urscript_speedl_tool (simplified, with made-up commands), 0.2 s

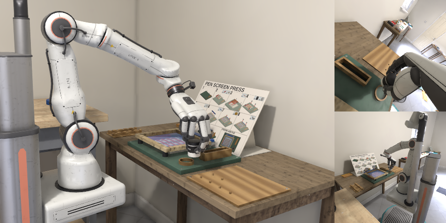R 107 373 1237, 2 100 -1, 61 -2 -79, 36, tips 22 37 176, 33 95 178, 9 95 178, -14 61 79, -31 59 72. Base. Camera 455, 1 20 98, 100 -3 0

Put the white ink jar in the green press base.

speedl(in_tool([-0.021, -0.102, 0.032, 0.02, 0.00, 0.26]), a=5)
rq_move(215)
set_thumb([0.000, 0.000, 0.000])
set_index([0.000, 0.000, 0.000])
set_middle([0.000, 0.000, 0.000])
set_ring([0.000, 0.000, 0.000])
set_little([0.000, 0.000, 0.000])
set_base([0.000, 0.000, 0.00])
